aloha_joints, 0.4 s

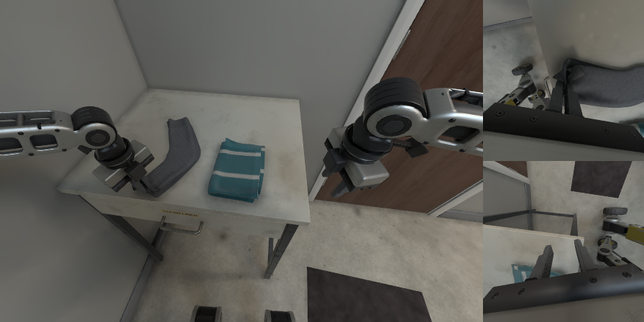R joints 82 54 -87 126 77 -89 150, 374 -185 236, 13 -2 -99, -97 -22 -13, 40. L joints 88 65 -109 114 79 -68 113, 392 279 156, 6 -3 -100, 87 -48 7, 6. Torso joints 412. Base. Head 3 49. Camera 118 4 587, 66 3 -75, 5 -100 0
[1.541, 1.132, -1.909, 1.991, 1.375, -1.184, 1.967, 0.05, 1.431, 0.939, -1.518, 2.207, 1.336, -1.547, 2.619, 0.36, 0.412, 0.000, 0.000, 0.000, 0.051, 0.851]

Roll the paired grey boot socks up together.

[1.539, 1.126, -1.908, 1.982, 1.379, -1.184, 1.964, 0.00, 1.430, 0.936, -1.519, 2.199, 1.335, -1.545, 2.615, 0.36, 0.412, -0.051, 0.000, 0.000, 0.051, 0.850]
